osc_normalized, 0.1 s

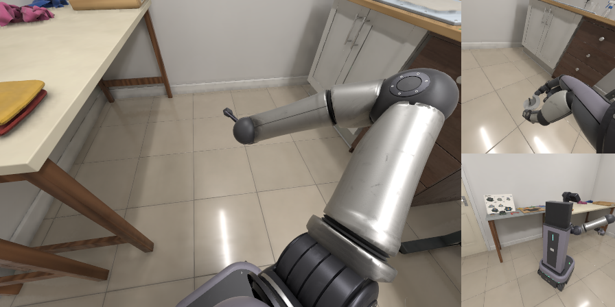R 477 -360 584, 49 -2 -87, -2 -100 2, 22, tips 13 16 104, 13 63 105, 5 37 58, -8 34 52. Base. Camera 116 -43 1040, 55 -35 -76, -53 -85 0

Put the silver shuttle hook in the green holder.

[-0.003, -0.003, 0.023, 0.000, 0.000, 0.000, 0.83, 0.000, 0.000, 0.000, 0.000, 0.000, 0.000, 0.000, 0.000, 0.000, 0.000, 0.000, 0.000, 0.000, 0.000, 0.000]
